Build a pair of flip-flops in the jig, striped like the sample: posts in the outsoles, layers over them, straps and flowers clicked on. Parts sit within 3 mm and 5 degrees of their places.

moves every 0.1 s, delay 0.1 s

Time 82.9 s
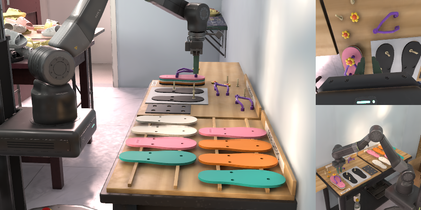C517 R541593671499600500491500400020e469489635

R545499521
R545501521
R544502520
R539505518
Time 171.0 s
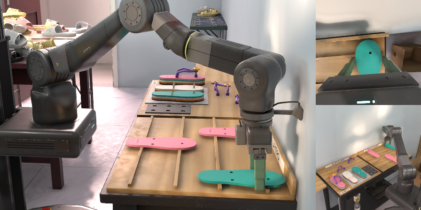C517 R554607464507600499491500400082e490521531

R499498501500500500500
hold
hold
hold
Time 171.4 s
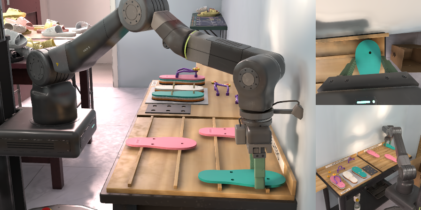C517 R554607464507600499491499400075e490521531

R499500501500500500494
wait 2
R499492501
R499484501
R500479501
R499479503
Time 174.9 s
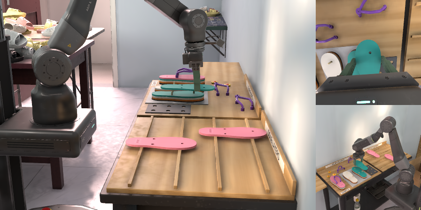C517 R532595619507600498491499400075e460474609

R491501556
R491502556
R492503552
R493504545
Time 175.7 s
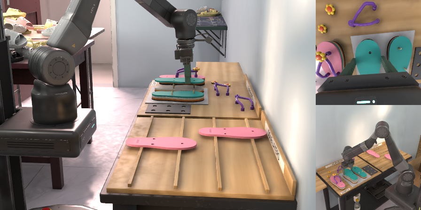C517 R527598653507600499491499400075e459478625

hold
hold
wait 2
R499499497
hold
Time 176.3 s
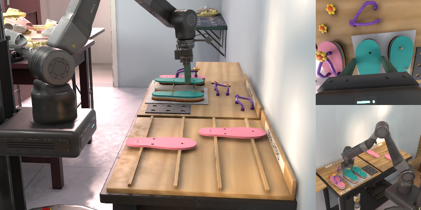C517 R527598652507600499491500400075e459478625

hold
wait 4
R500502499
R500504499
R499507499
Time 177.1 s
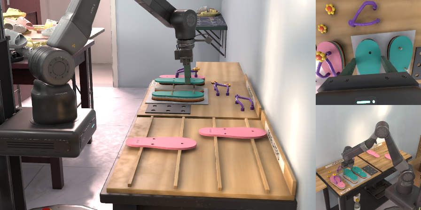C517 R527599652507600499491500400075e460479625

R499508500
R499510500
R499511499
R499507499
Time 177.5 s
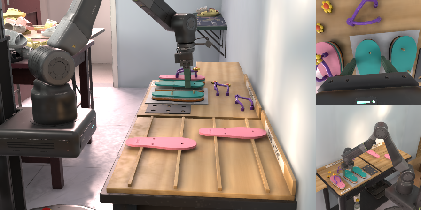C517 R527603652507600499491500400075e462480627

hold
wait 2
R499500499500501500510
hold
R499500499500500500500
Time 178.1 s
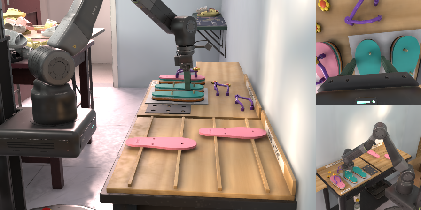C517 R527604652507600499490499400075e462481627

hold
hold
hold
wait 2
R500490498500500500497
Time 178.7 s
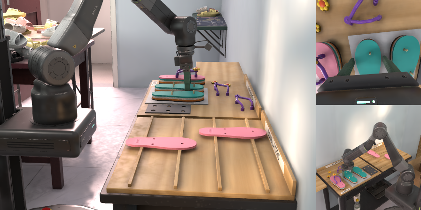C517 R527604652507600499490499400085e462481627

R501482494
R504479483
R508482470
R511488458500500501500
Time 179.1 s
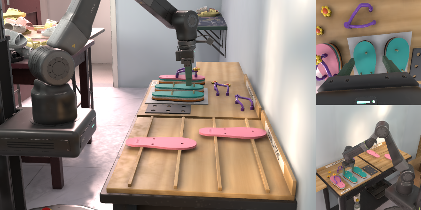C517 R529597645507600499490499400082e460477622

R512493451
R513497448500500501500
R514498448
R514500448500500501500
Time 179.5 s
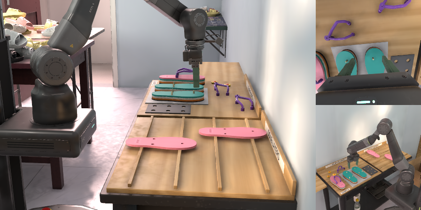C517 R535595624505600499490500400082e463476612

R513502448
R513503449
R513503449500500501500
R513504449
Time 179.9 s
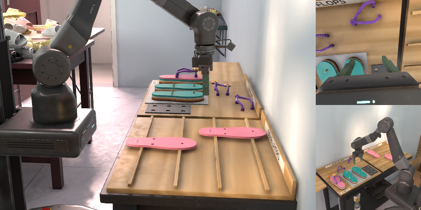C517 R541597602504600500491500400082e469477603

R513504448
R514503449499500500500
R513504449499500501500
R514504449
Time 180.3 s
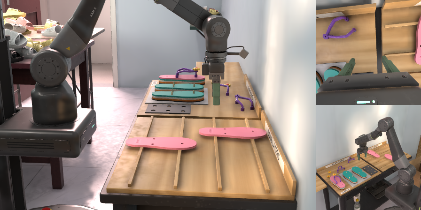C517 R547599580502600500491500400082e475481593

R514504449
R513503449500500501500
R513504449
R514504449
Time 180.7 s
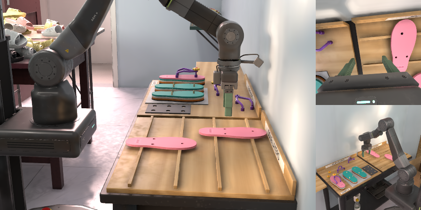C517 R553600558501600500491500400082e482486582

R513504450
R511503455500500501500
R510502461
R507502472
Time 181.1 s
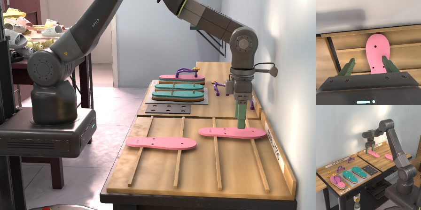C517 R559602539500600500491500400082e488493572

R504502483
R502501492
hold
hold
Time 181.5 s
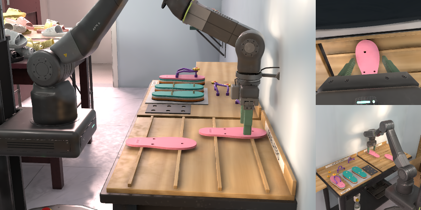C517 R560603534500600500491500400082e489496569

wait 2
R499499501
R499499502
hold
R500499502
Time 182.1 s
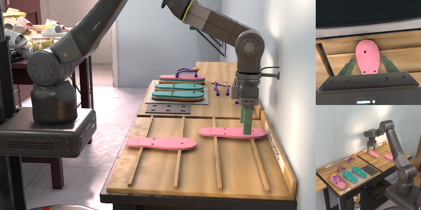C517 R560603534500600500491500400082e489495569

hold
hold
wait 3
R499504500
R498508500
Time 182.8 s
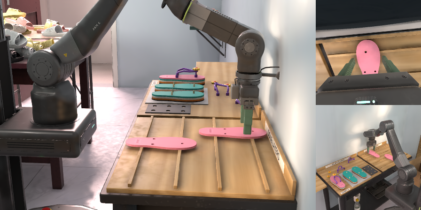C517 R560603534500600500491500400082e490496569

R498509500
R499507501
hold
hold
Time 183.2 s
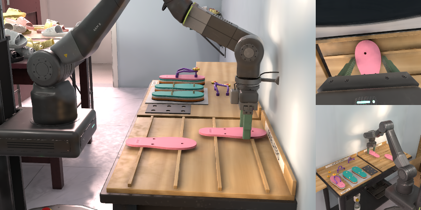C517 R560607534500600500491500400082e491497569

R499499500500500500489
hold
hold
hold
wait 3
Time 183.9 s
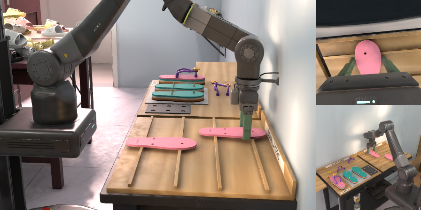C517 R560607534500600500491500400075e491497569

hold
hold
R500499501500500500494
hold
hold
R499499500
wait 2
R499492500
R499485500
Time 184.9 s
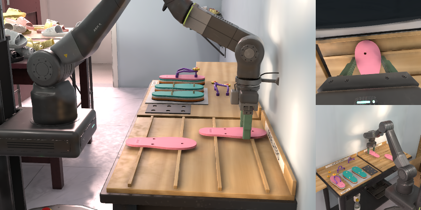C517 R560607534500600500491500400075e490497569

R499480501
R499481502
R497484508
R493488517
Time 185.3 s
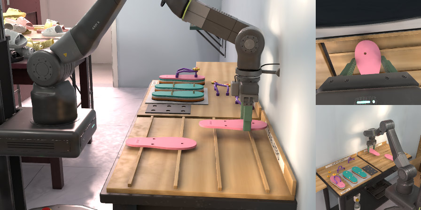C517 R560599535500600500491500400075e487493570

R488490530
R483492541
R480494548
R480495550
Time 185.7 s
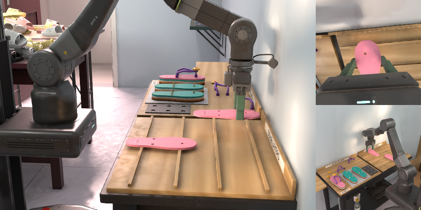C517 R554596549500600500491500400075e481486579

R480497551
R479498552
R479498552
R479498551
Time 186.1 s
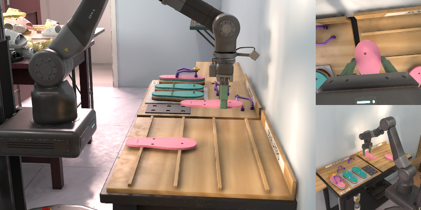C517 R546595571500600500491500400075e473479590

R480499551500500500500
R479500551
R479500551
R479500551
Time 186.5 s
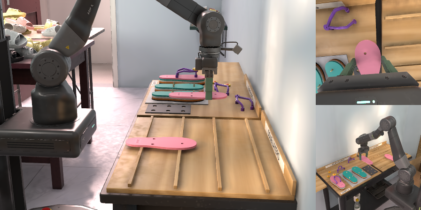C517 R537595593500600499491499400075e466475599

R480501551
R480502550
R481503546
R484504540
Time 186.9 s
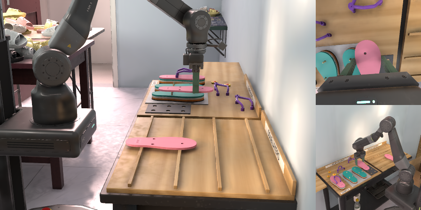C517 R529595614500600499491499400075e461474608

R488506527
R493506516
R497503506
hold
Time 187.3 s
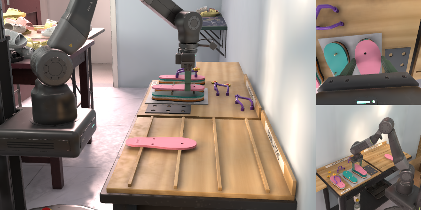C517 R525598625500600499491499400075e460474612

R499499499
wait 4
R499500499
hold
R499499499
hold
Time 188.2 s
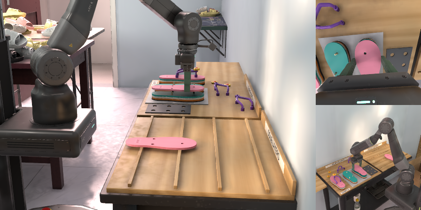C517 R525598625500600500491500400075e460474612

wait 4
R500502499
R500505499
R499506499
R499506499
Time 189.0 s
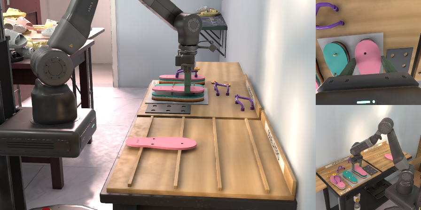C517 R525600625500600500491500400075e461475613

R499507499
R499507499
R499504499500501500500
R499501500
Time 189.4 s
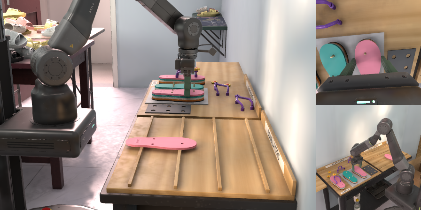C517 R525603625500600500490500400075e463476613

hold
hold
R499500499500500500510
hold
hold
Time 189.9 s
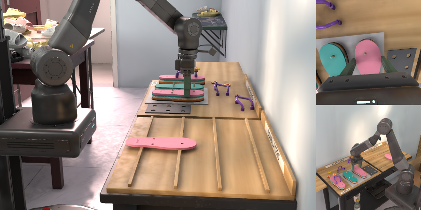C517 R525603625500600500490500401085e463476613

hold
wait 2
R499492499500500500497
R499486496
R498486487
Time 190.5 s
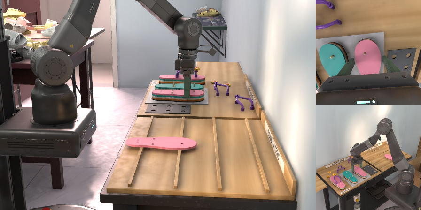C517 R525601624500600500490500401085e461475612

R496491477
R494494464
R493496454
R492498448
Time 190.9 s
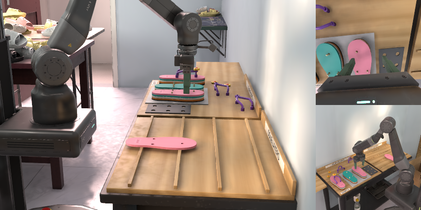C517 R523597613500600500490500401082e459472605

R491499446
R491501446
R492502446
R492503446
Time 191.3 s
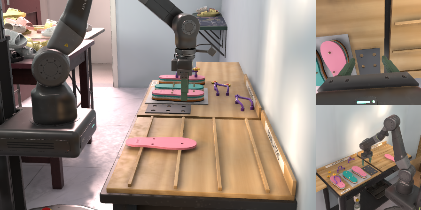C517 R520597590500600500490500401082e458471595

R492503446
R492503446
R492503446
R492503447
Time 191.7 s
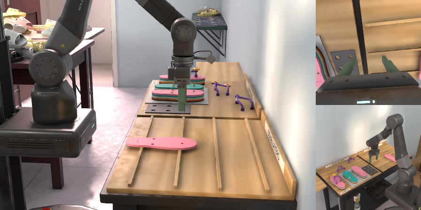C517 R517599567500600500490500401082e459471585

R491503447
R492503446
R492503446
R492503447
